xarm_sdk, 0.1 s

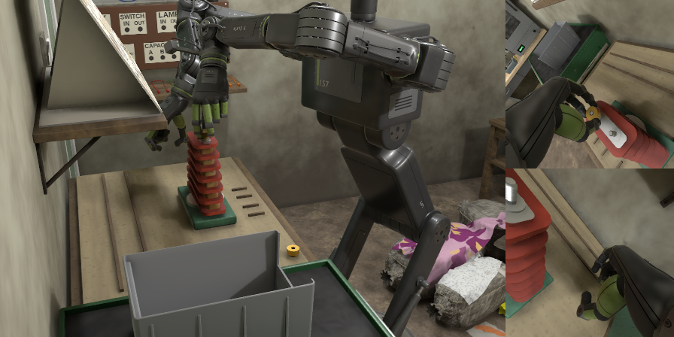R 474 -219 118, 0 -1 -100, 100 0 0, 23, tips 17 20 106, 17 73 107, 6 44 74, -10 40 66, -22 39 59. L 471 -44 217, -1 0 -100, -68 -73 0, 13, tips 17 -32 123, 24 -64 125, 1 -56 122, -10 -40 61, -21 -40 55. Base. Camera 1092 956 630, -55 -73 -40, -80 61 -1
right.set_servo_cartesian([474.3, -219.0, 118.5, 179.8, 0.4, 90.1])
right.set_gripper_position(201)
right.move_thumb(16.6, 20.4, 106.0)
right.move_index(16.6, 72.6, 107.3)
right.move_middle(6.3, 43.5, 74.1)
right.move_ring(-10.2, 40.0, 66.0)
right.move_little(-21.5, 39.4, 59.5)
left.set_servo_cartesian([470.7, -44.2, 217.2, 179.8, 0.2, -42.8])
left.set_gripper_position(113)
left.move_thumb(17.1, -32.3, 123.2)
left.move_index(24.2, -64.0, 124.9)
left.move_middle(0.9, -56.1, 122.4)
left.move_ring(-9.6, -40.3, 61.2)
left.move_little(-20.9, -40.1, 55.4)
base.move(0.0, 0.0, 0.0)

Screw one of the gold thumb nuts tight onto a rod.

right.set_servo_cartesian([474.6, -218.5, 118.5, 179.8, 0.5, 90.1])
right.set_gripper_position(206)
right.move_thumb(16.3, 20.3, 106.0)
right.move_index(16.8, 72.9, 107.1)
right.move_middle(6.3, 43.5, 73.5)
right.move_ring(-10.3, 39.9, 65.9)
right.move_little(-20.9, 38.7, 58.9)
left.set_servo_cartesian([470.5, -42.1, 217.2, 179.7, 0.3, -62.3])
left.set_gripper_position(5)
left.move_thumb(18.1, -64.3, 108.2)
left.move_index(21.2, -46.1, 118.9)
left.move_middle(4.9, -47.1, 118.4)
left.move_ring(-9.6, -40.3, 58.2)
left.move_little(-20.9, -40.1, 53.4)
base.move(0.0, 0.2, 0.0)
